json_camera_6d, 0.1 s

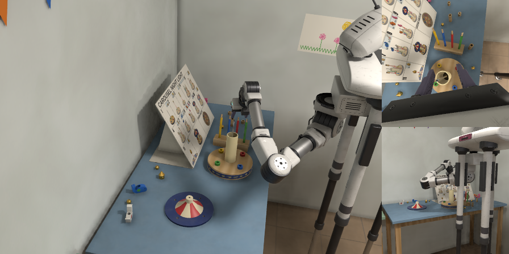R 227 -56 1726, -10 45 89, 99 -3 13, 53. Base. Camera 1912, 3 -86 -51
{"arm": {"position": [0.227, -0.056, 1.726], "rotation": [-0.090, -0.891, 0.446, 0.991, -0.034, 0.131], "gripper": 0.053}, "base": [0.000, 0.000, 0.000]}

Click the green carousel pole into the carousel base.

{"arm": {"position": [0.245, -0.080, 1.758], "rotation": [-0.175, -0.798, 0.577, 0.978, -0.073, 0.196], "gripper": 0.034}, "base": [0.000, 0.000, 0.000]}
